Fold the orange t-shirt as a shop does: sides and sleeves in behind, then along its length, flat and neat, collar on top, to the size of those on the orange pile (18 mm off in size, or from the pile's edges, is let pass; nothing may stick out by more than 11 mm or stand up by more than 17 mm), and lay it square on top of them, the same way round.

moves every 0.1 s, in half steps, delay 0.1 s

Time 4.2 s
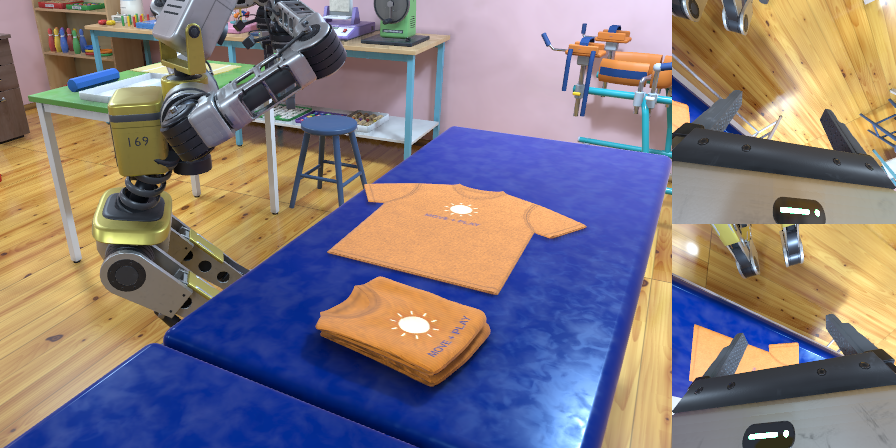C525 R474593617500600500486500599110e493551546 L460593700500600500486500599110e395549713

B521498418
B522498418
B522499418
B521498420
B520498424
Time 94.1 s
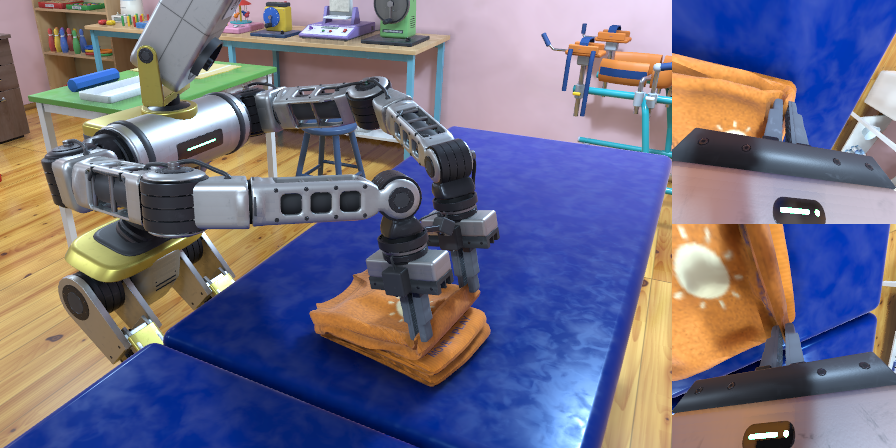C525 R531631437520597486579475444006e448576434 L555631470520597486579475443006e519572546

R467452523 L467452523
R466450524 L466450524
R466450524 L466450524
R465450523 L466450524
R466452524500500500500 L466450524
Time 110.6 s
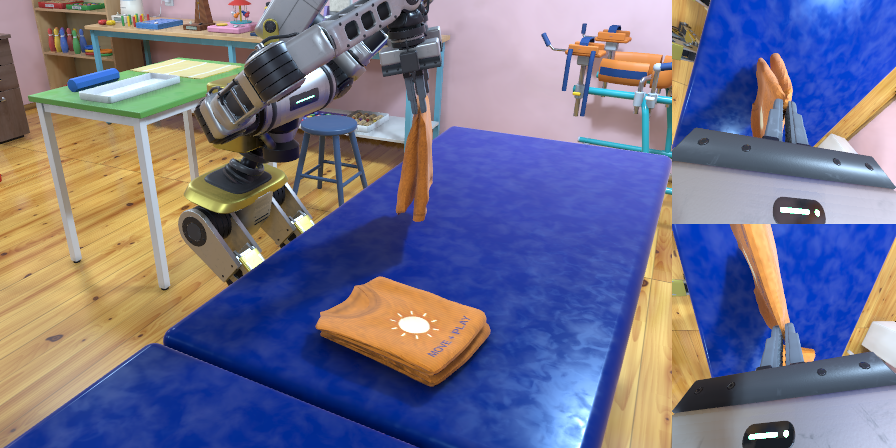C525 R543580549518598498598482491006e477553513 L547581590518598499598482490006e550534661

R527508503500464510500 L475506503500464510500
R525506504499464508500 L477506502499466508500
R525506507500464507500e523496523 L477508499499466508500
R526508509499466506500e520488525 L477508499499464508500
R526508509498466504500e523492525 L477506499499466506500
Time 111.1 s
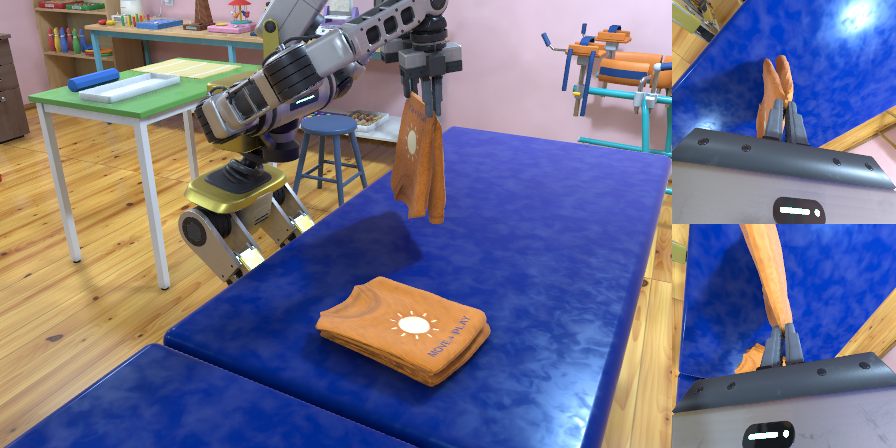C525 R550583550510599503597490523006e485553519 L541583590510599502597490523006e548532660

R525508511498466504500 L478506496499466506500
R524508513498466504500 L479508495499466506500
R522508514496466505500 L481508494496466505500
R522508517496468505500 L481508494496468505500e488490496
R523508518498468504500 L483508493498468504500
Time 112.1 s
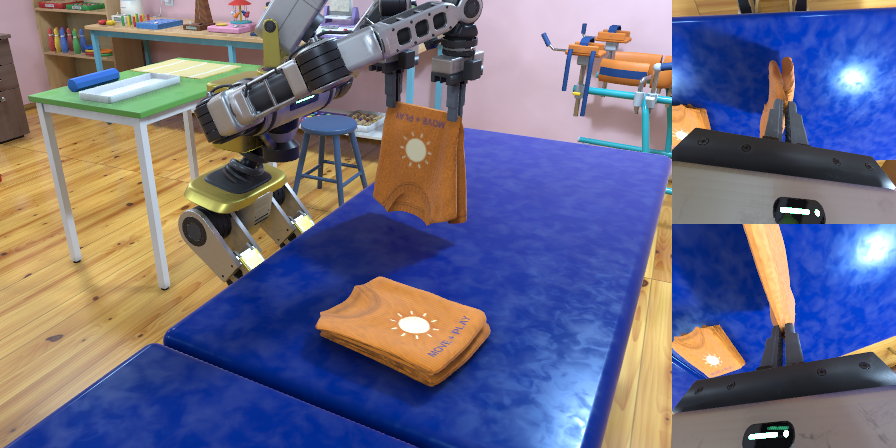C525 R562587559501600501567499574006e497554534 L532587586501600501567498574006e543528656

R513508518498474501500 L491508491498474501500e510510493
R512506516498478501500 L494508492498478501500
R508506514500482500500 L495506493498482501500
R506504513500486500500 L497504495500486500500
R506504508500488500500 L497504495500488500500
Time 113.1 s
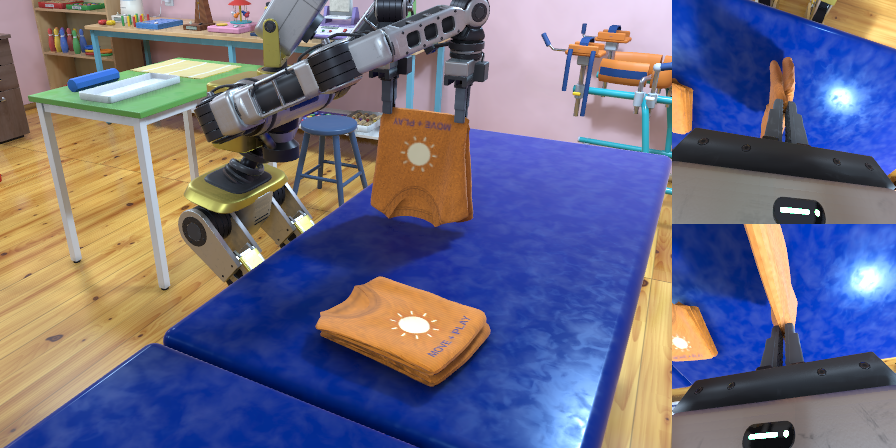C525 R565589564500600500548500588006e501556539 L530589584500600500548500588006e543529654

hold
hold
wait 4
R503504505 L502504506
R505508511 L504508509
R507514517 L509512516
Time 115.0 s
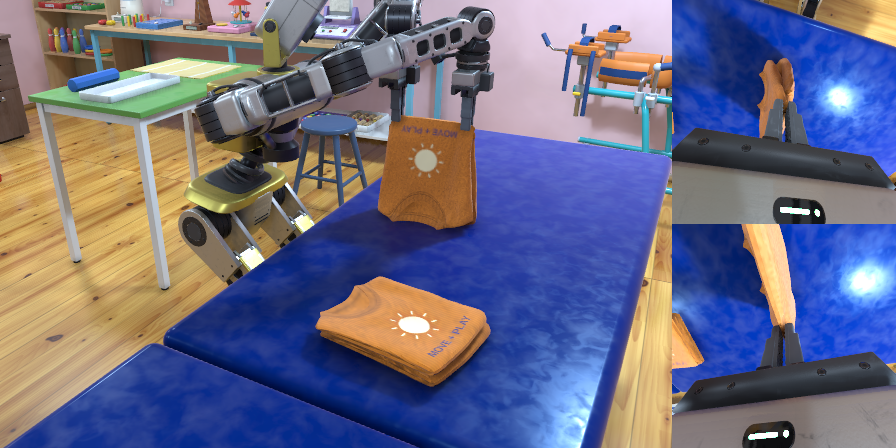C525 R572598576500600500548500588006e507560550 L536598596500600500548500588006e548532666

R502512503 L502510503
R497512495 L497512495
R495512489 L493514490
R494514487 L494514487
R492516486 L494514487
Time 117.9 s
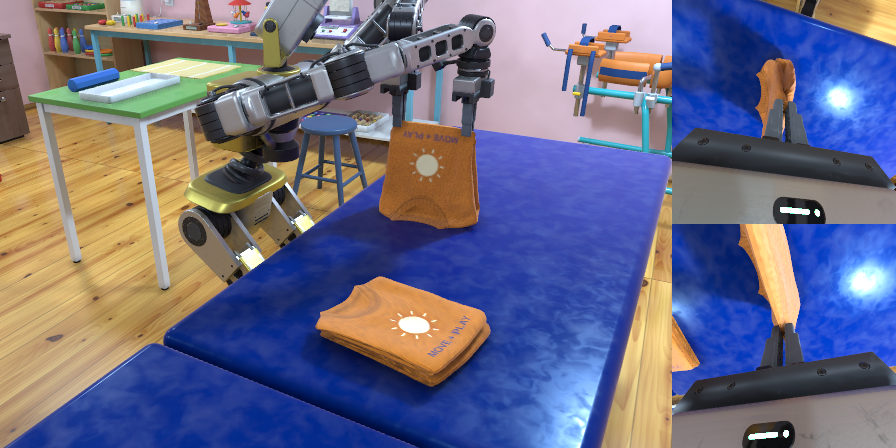C525 R573600578500600500548500588006e508561551 L537600598500600500548500588006e549533668

R505482507 L503482508
R503482505 L503482505
R502484503 L502484503
R502486503 L502486503
R501490502 L500490500
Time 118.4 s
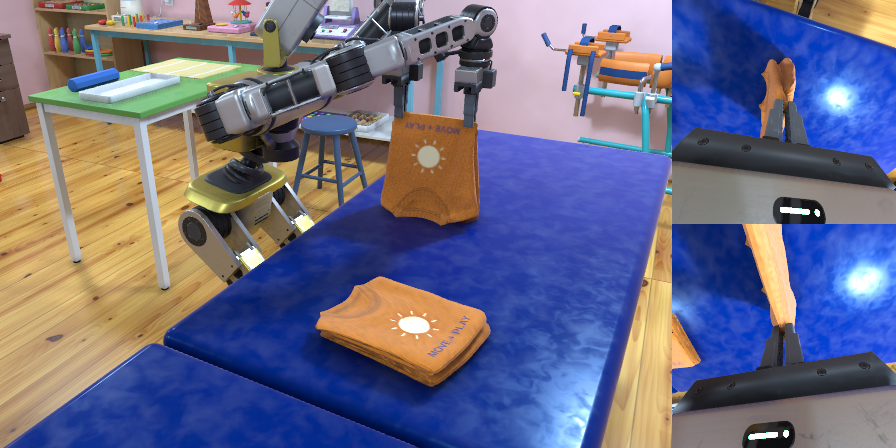C525 R573596579500600501548500588006e508560555 L538596599500600500548500588006e548533670

R499496498 L498496497
R495502489 L495502489e493492490
R492506481 L491506484
R488508476 L489508478
R488508476 L488508476
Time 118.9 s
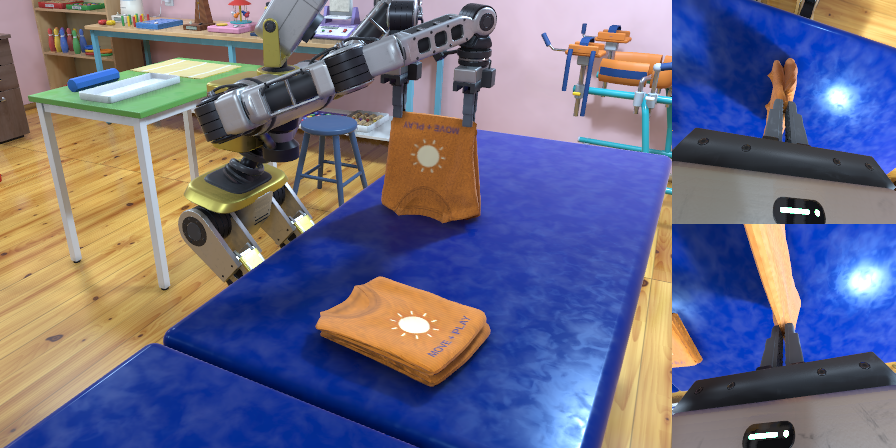C525 R572596576500600500548500588006e507559550 L536596596500600500548500588006e547532666

R488508476 L488508476
R488508479 L488508479
R489508481 L489508478
R491508480 L491508480
R491508480 L490508483
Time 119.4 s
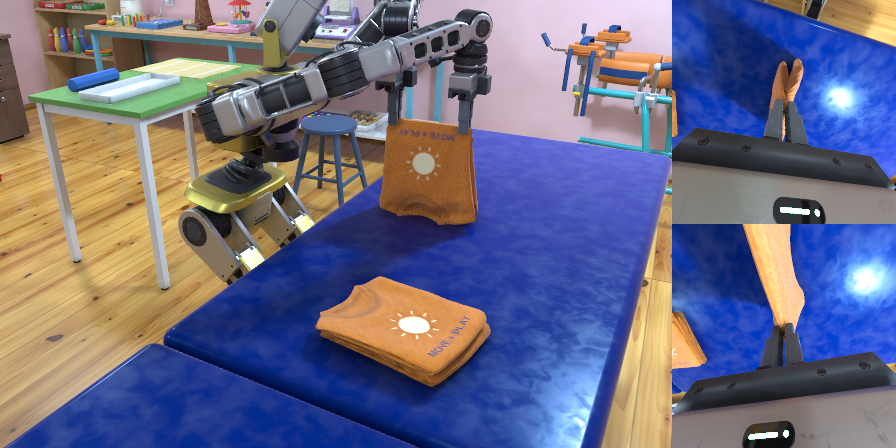C525 R569598571500600500548500588006e505560542 L533598590500600501548500588006e547531660

R491510484 L491510484
R494510487 L494510487
R496512491 L496512491
R498512494 L498514494
R498514497 L498516497
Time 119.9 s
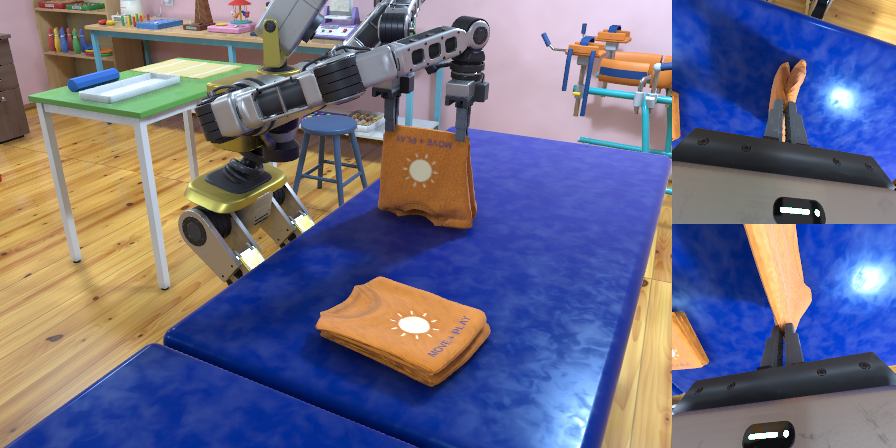C525 R567601567500600501548500588006e503561538 L531601587500600500548500588006e547532656

R499516498 L499516498e497498495
R499518498 L499516498
R500518500 L500516500
R501518502 L501518504
R502518503 L502518506
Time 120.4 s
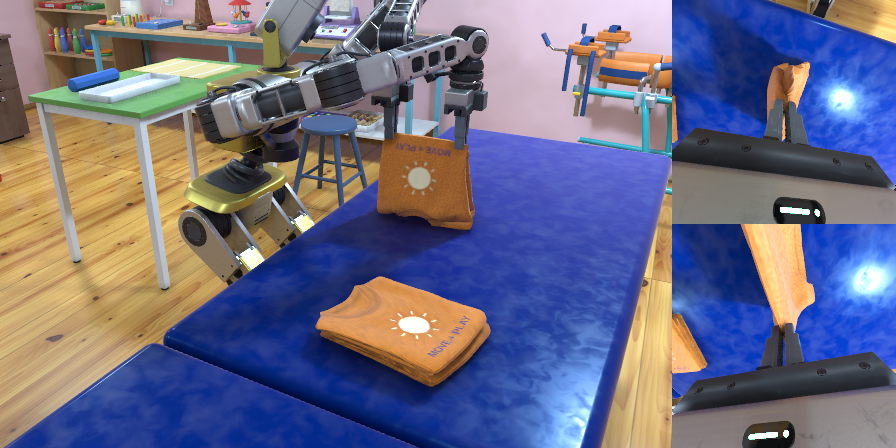C525 R567606567500600500548500588006e503563536 L531606587500600500548500588006e547532655

R503516505 L503516505
R503512505 L502512503
R503510505 L502510503
hold
hold
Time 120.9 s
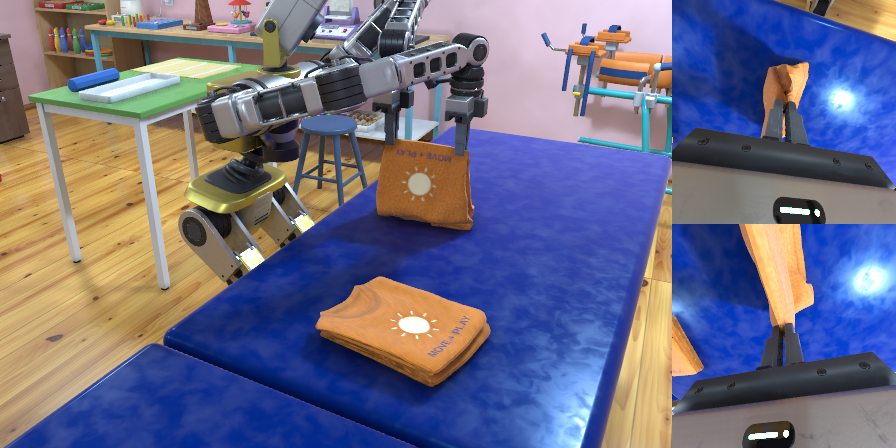C525 R568609568500600500548500588006e504565537 L532609588500600500548500588006e548533655

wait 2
R500494500 L500494500
R499490498 L500490500
R499484498 L500484500
R499480498 L500482500
R499476498500502500500 L499476498
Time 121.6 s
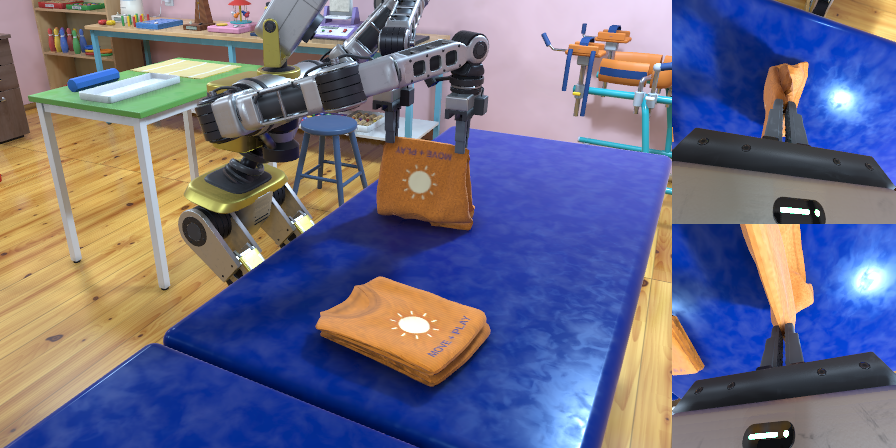C525 R568606568500600501548500588006e504564537 L532606588500600500548500588006e548533656

R498474497 L497472500500502500500
R498470494498502501500 L500468500500504500500
R498466494498504501500 L500468500500504500500e491492509
R497466495500506500500 L500468500500504500500e490492507
R495468493499506498500 L500470500500506500500e493494505
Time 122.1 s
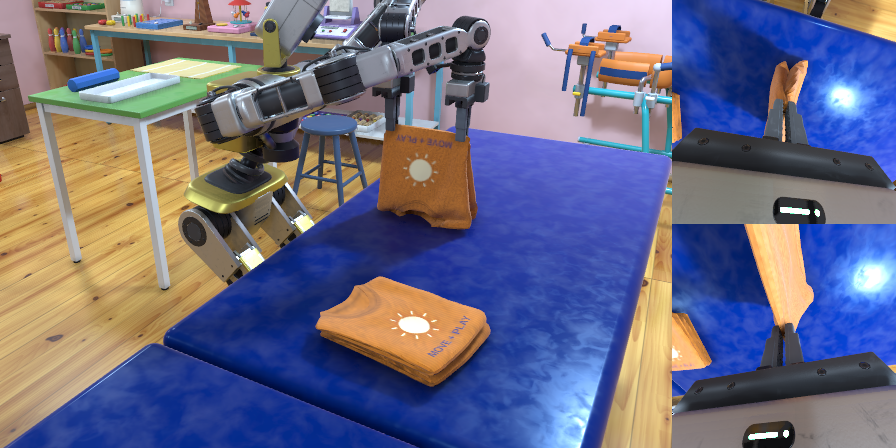C525 R567599567500600500550500586006e503560539 L532599588500600500550500586006e546531657

R495474489500506500500 L500474500500508500500
R495480489500508500500 L500478500500508500500
R493484490500510500500 L500482500500508500500
R492486489500512500500 L501484502500510500500
R490486485500514500500 L502488503500514500500
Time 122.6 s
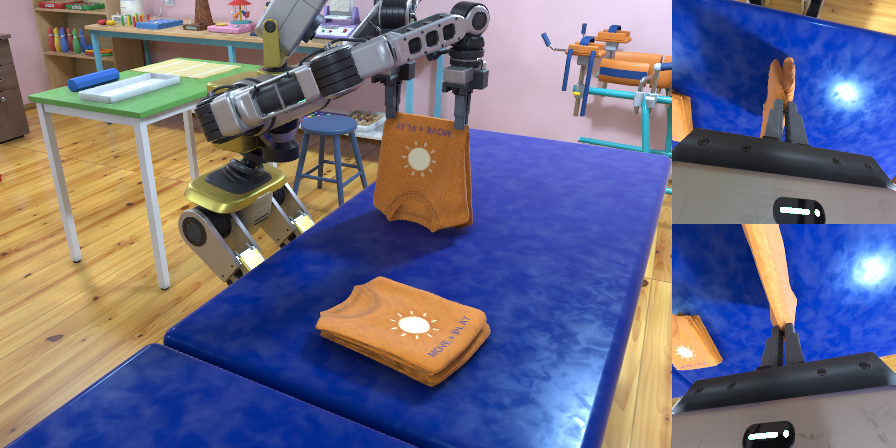C525 R565593565500600500557500582006e501557538 L532592588500600500557500582006e546531658

R488488484500516500500e486486488 L502488503500518500500
R486488483500520500500 L505488504500522500500
R483488480500524500500 L506490505500524500500
R482490478500526500500 L507492507500526500500
R479492478500528500500 L509490506500528500500
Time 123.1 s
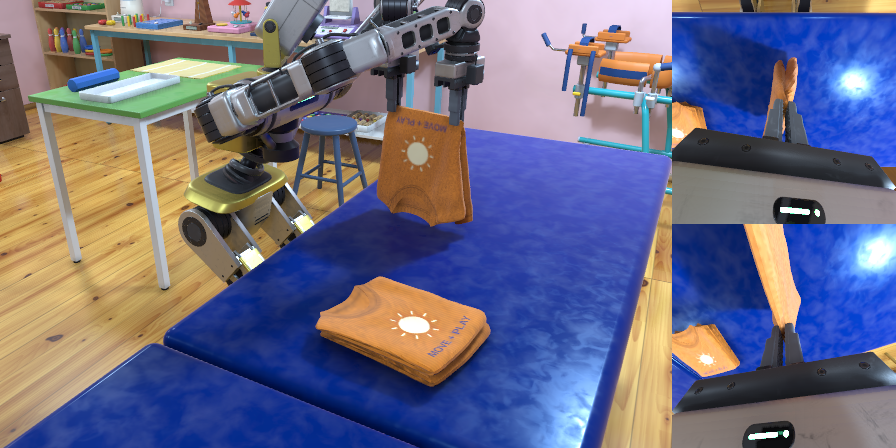C525 R562589560500600500571500571006e497554533 L533589589500600500571500570006e548533660

R477492477500530500500 L511490505500530500500e506504505
R477492477500532500500 L510492503500530500500
R475492479501532502500 L511494502500530500500
R473494480501532502500 L514496502500532500500
R473496480500532500500 L513496501500532500500
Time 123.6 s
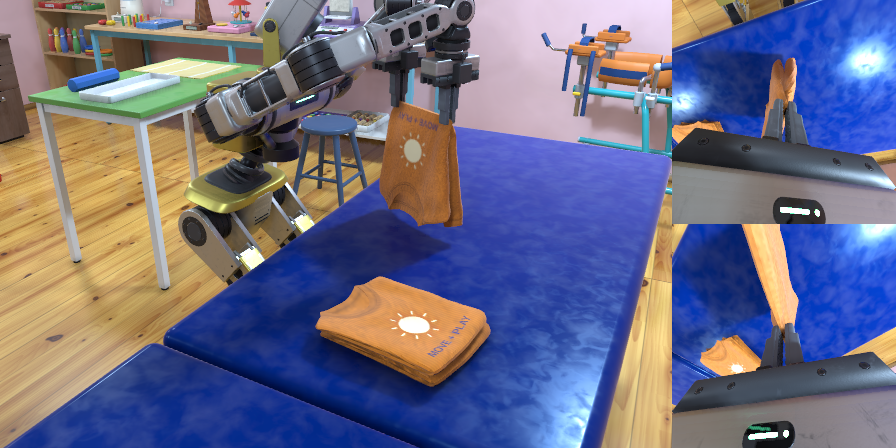C525 R555587554500600500588500548006e491552526 L536587590500600500588500548006e551535661

R473496480500530500500 L512496499500530500500
R473498482500528500500 L512498496500530500500
R473500482500528500500 L512500496502530499500
R472500485500530500500 L511500495502528499500e503506493
R472498485500530500500 L511500492499528498500e503504493
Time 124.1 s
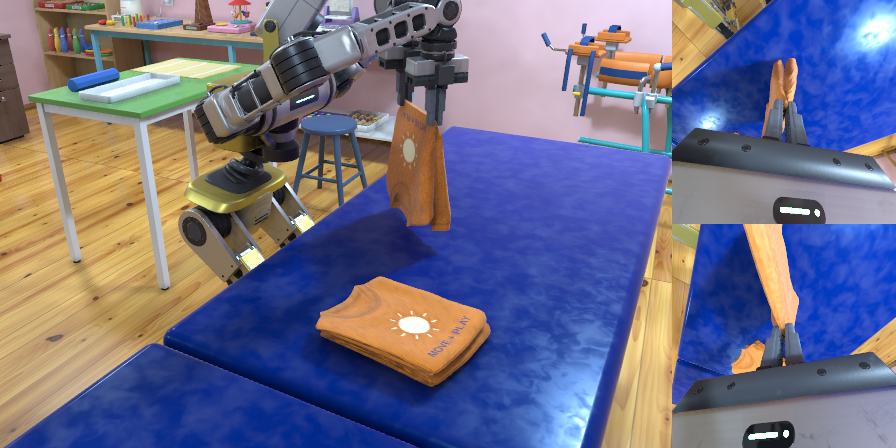C525 R548587549501600500598499522006e484552520 L539587589500600500598500522006e553538660

R472498485500528500500 L513500491499528498500
R471500484500528497500 L512500489500530497500
R470502485500530497500 L512500486500530497500
R468500486500530497500 L511500485500530497500
R469498488500530497500 L511500485499530496500
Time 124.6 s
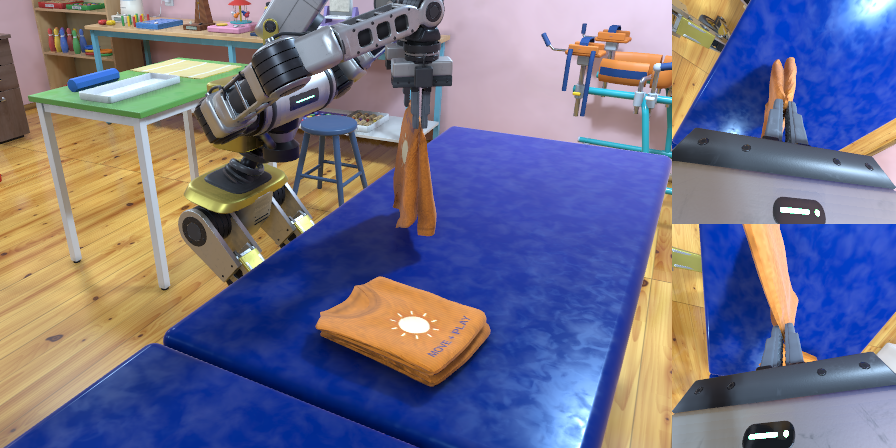C525 R540587545502600500600498495006e476551514 L542587586502600500600498495006e555540656

R470498489499530496500e465490485 L512500482499530496500
R470500489498530497500e466490487 L512500482499530496500
R470500489498528497500e466492487 L511500480499528496500
R474500491500526497500 L509500481498526494500
R478498493500524497500 L507500483498524497500
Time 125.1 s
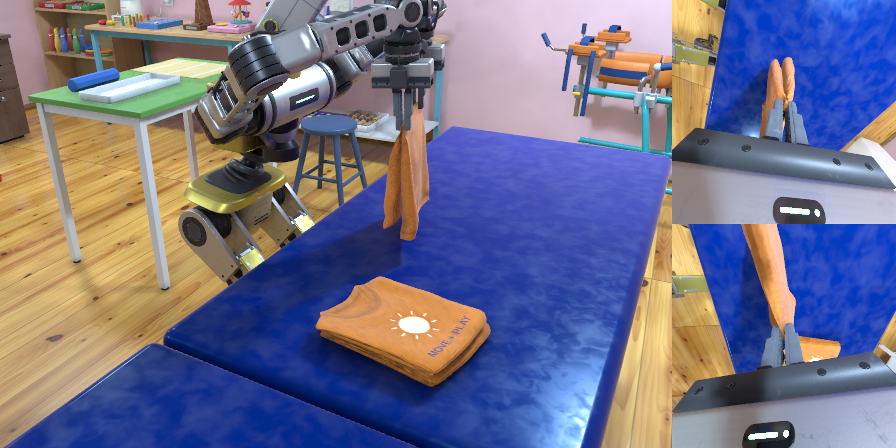C525 R532587543506600498595494468006e467549510 L545587581506600498595494468006e556542652

R479500495499520498500 L507500483498520497500
R482500496498516497500 L507500485499516498500e496498491
R488500496499512498500 L503500490499512498500e497496495
R492500499500510500500 L503498493499510498500
R496500498500506500500
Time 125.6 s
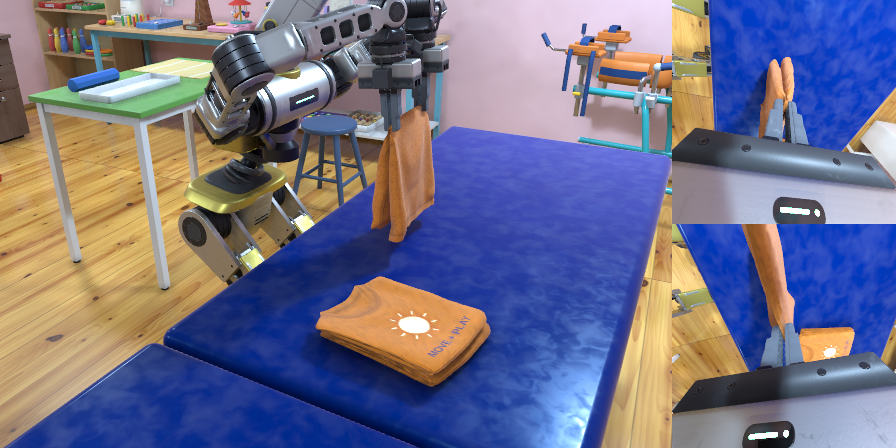C525 R528587541507600496588492454006e463548508 L547587578507600496588492454006e556543650

hold
L500500500
hold
hold
R496500501499504498500 L500500497500504500500
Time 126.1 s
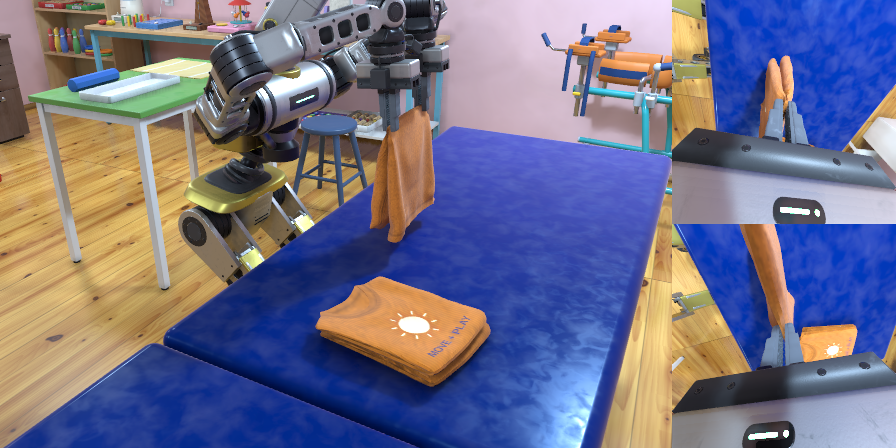C525 R528587541507600496588491452006e463548508 L547587577508600496588491453006e556543650

R492500499499508498500 L503500493499508498500
R486498498499512498500 L502500489498512497500
R483498497498516497500 L502500486498516497500
R479500498497520495500 L502500482498520497500
R476500497497522495500 L502500479497524495500
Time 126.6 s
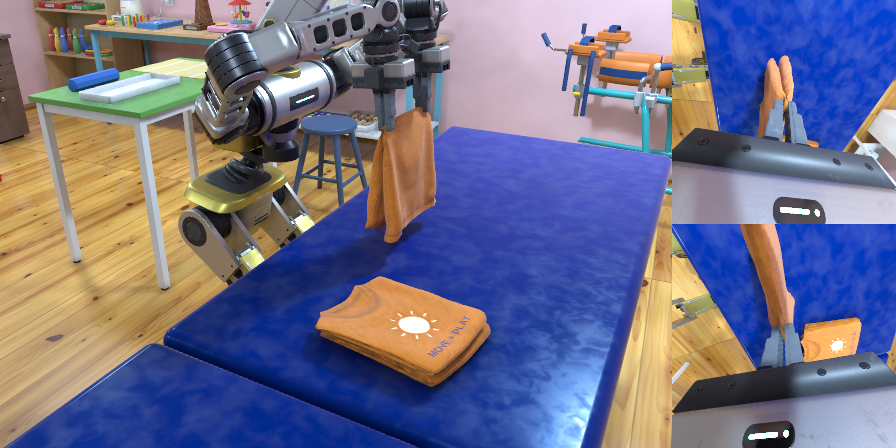C525 R524587541509599493582489444006e459548507 L547587575509599494582489444006e556544648

R474500499498526497500 L504500475497526495500
R474500499497528495500 L503500473497528495500
R473500500495528496506 L501500470495528493500
R473498500495528496500 L501498470494528495500
R474500501495530496500 L501498470495528496500e498504487
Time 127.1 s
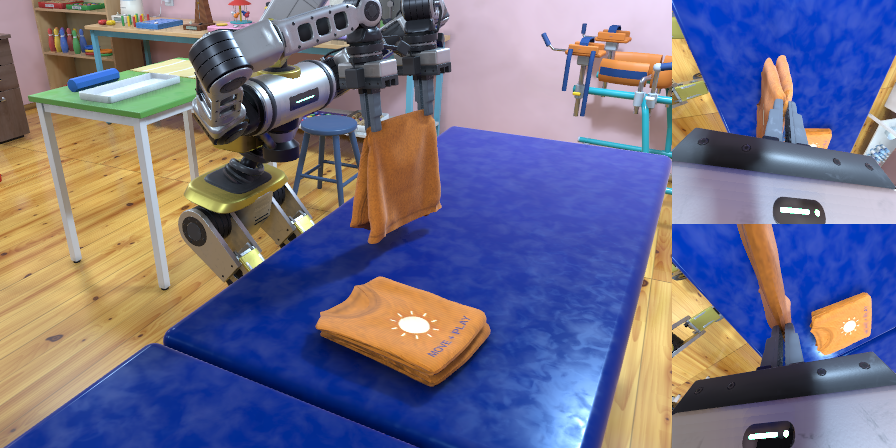C525 R517587541511599487566483426006e453546507 L548587568511599488565483426006e556546644

R476500500495530496500 L501502470495528496500e498504487
R477500502496528498500 L498500470495528496500
R478500503496526498500e484484509 L498500470493528497500
R478500503494528499500 L498500470493528497500
R479498505493528497500 L496500471493528497500
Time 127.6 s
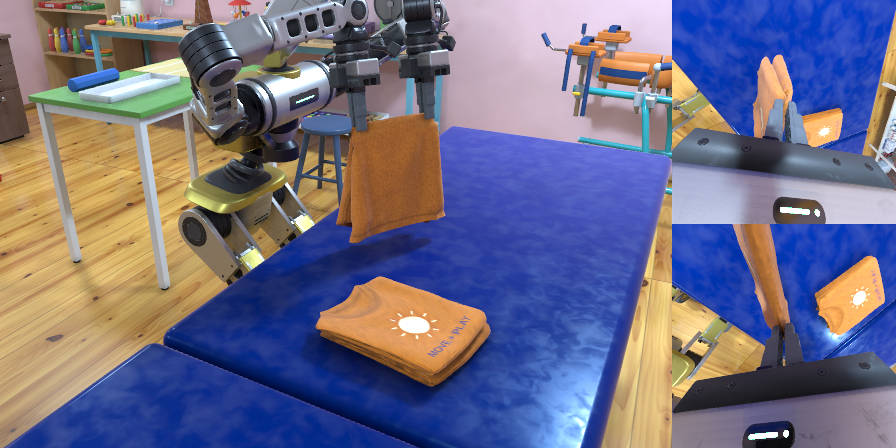C525 R511587541510598480544478413006e449543509 L548587560510598480544478413006e556548639

R480500507496528498500 L495500469496528498500
R482500506496526498500 L495500469496528498500
R482500506494528499500 L494500467494528499500
R483500507494530499500 L493500466493528497500
R483500507494530499500 L490500465493530497500
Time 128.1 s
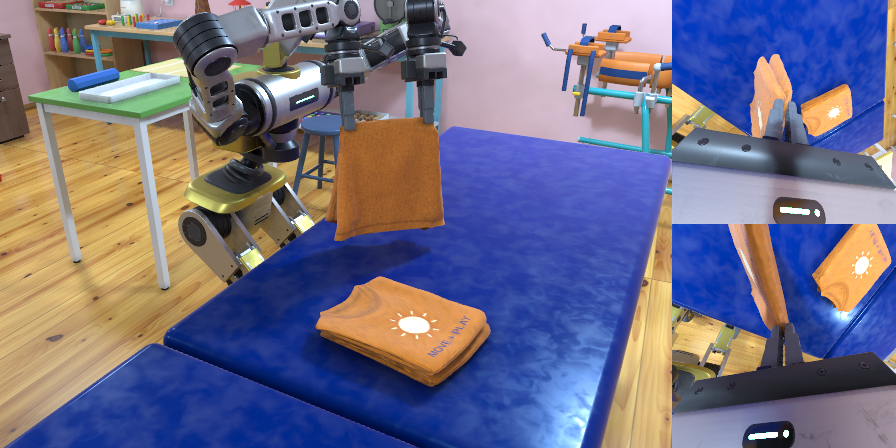C525 R506587543505596473519473406006e448540511 L546587551505596474519473406006e556551634

R483500507494532499500 L488500462494532499500e494508477
R486500508494532499500 L488500462493532500500e493510473
R487500509496532501500 L488502462493532500500e493514473
R487502509494532502500 L486502463493532500500e492516471
R490502510494532502500 L483500463494532502500e489514471
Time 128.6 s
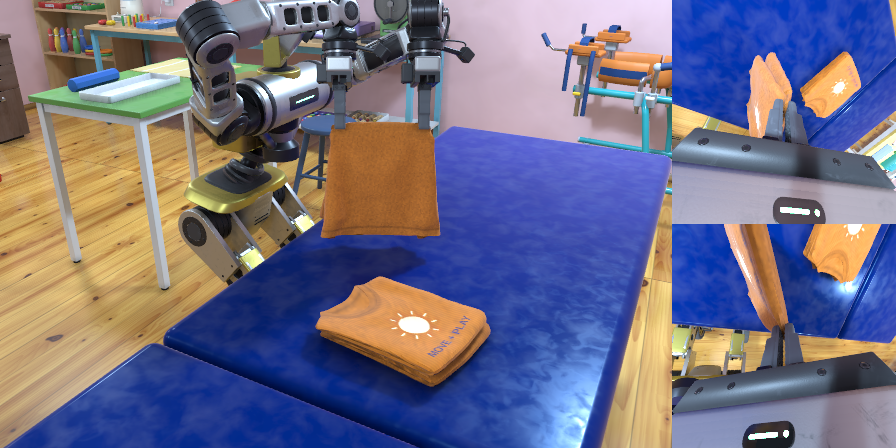C525 R502587545497595468491468406005e450535516 L543587541497595468491468406006e554555627

R491502509496530501500 L481502467496530501500
R493502507496530501500 L482504468496528501500
R493502507496526501500 L483502473496526501500
R495502506496522501500 L485502476496524501500
R496504505498518501500 L486504480496520501500
